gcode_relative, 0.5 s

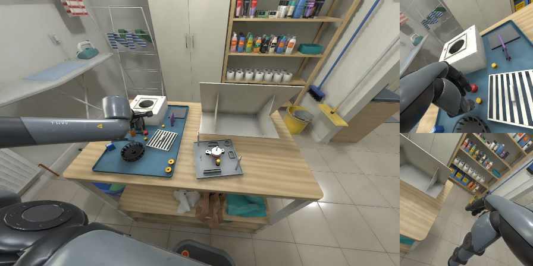R 381 -419 372, 1 0 -100, 100 1 1, 96, tips 17 -13 122, 29 106 123, 6 107 125, -18 107 121. L 492 394 80, 1 0 -100, -84 -54 -1, 17, tips 17 -30 123, 25 -64 125, 6 -63 125, -13 -40 67. Base. Head 15 45. Camera 129 21 512, 68 18 -71, 25 -97 0

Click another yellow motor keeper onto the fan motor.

T1 G91 G1 X-0.6 Y0.1 Z0.0
T2 G91 G1 X2.8 Y0.8 Z-13.1 A0.0 B0.0 C0.0 S16.9
